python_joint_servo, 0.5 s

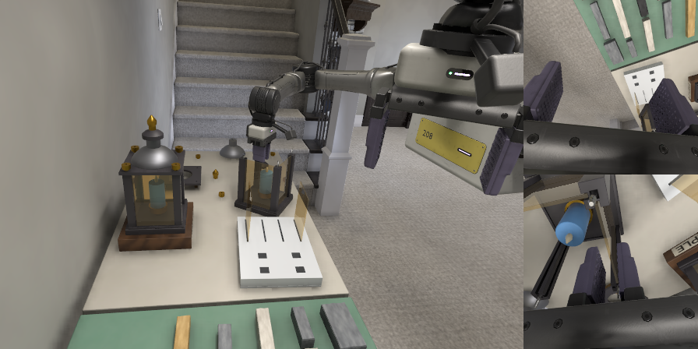R joints 79 62 -86 114 83 -86 -86, 463 -309 200, 0 0 -100, 66 75 0, 17. L joints 120 59 -97 93 107 -109 86, 498 382 483, 0 0 -100, 77 -64 0, 94. Torso joints 397. Base. Camera 741 629 603, -26 -86 -43, -96 26 7
right.servo_j([1.377, 1.075, -1.509, 1.996, 1.440, -1.508, -1.501])
right.gripper.move(0.017)
left.servo_j([2.101, 1.022, -1.686, 1.615, 1.871, -1.895, 1.498])
left.gripper.move(0.094)
torso.move(0.397)
base.move(0.000, 0.000, 0.000)

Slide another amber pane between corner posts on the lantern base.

right.servo_j([1.435, 0.923, -1.492, 2.179, 1.490, -1.594, -0.599])
right.gripper.move(0.028)
left.servo_j([2.102, 1.021, -1.685, 1.613, 1.872, -1.898, 1.498])
torso.move(0.396)
